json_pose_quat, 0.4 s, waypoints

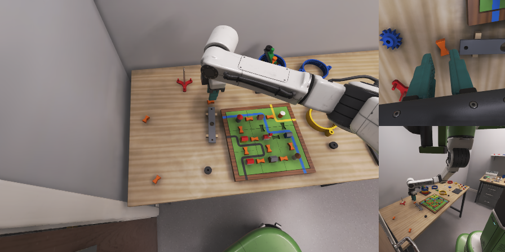R 803 -111 61, 0 0 -100, -92 39 0, 24. Base. Head -30 65. Camera 495 165 645, 37 -21 -91, -50 -87 0
{"arm": {"position": [0.803, -0.111, 0.061], "rotation": [0.002, -0.554, 0.833, 0.001], "gripper": 0.024}, "base": [0.000, 0.000, 0.000], "head": [-0.524, 1.135]}

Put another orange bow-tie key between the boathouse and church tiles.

{"arm": {"position": [0.801, -0.111, 0.041], "rotation": [0.002, -0.603, 0.797, 0.001]}, "head": [-0.525, 1.133]}
